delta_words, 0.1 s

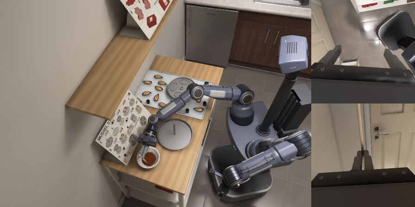R -206 1310 572, -35 21 -92, 94 0 -35, 5. L 228 1322 380, -7 100 5, 57 0 82, 110. Base. Camera 1503, -8 81 58, 100 10 0

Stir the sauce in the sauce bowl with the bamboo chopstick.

R right 25 up 1 away 5 close 5 L right 0 tipaway 0 B500500500
